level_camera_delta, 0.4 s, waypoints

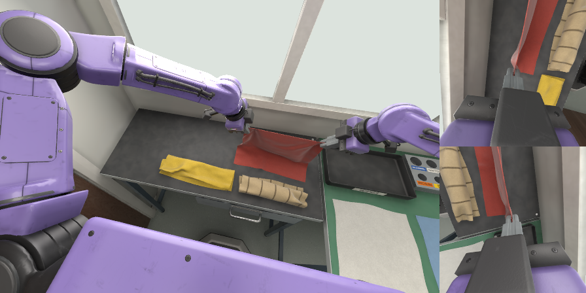R 353 508 326, -26 92 31, 22 -26 94, 2. L 90 508 387, 36 91 18, -20 26 -94, 2. Base. Head 12 58. Camera 1477, 0 85 53, 100 0 0

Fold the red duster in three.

R510540530514500495498 L510540530515500499498 B500500500
